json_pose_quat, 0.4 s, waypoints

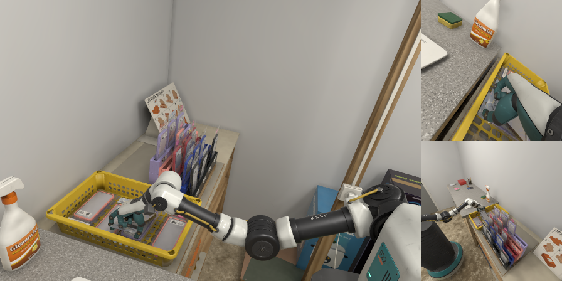R 715 -176 941, 2 12 -99, 100 -1 2, 40, tips 14 19 124, 21 42 63, 3 106 125, -10 38 59, -21 38 54. Base. Camera 433 460 1650, 9 -89 -45, -98 -16 13
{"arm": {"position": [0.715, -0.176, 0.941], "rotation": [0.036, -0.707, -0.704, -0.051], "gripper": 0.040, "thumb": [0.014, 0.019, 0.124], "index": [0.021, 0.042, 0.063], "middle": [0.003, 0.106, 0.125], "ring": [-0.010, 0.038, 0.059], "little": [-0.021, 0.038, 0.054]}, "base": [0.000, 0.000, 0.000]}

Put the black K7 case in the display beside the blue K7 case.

{"arm": {"position": [0.711, -0.211, 0.998], "rotation": [0.154, -0.682, -0.676, -0.232], "gripper": 0.026, "thumb": [0.013, 0.025, 0.124], "index": [0.021, 0.042, 0.064], "middle": [0.003, 0.099, 0.127], "little": [-0.021, 0.037, 0.054]}}
